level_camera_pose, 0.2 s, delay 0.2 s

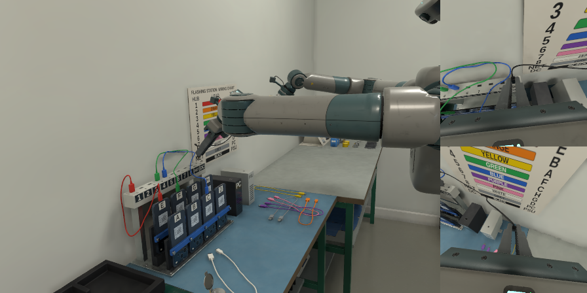R 175 224 1484, -61 76 20, 30 0 95, 10. L -91 281 1223, -58 75 33, 50 0 87, 10. Base. Camera 566, -1 21 98, 100 5 0
R544556621439576520530500595010 L477570556442575533550500587010 B500500500

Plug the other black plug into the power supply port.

R544556621439576520530500595001 L476573557442575533550500587000
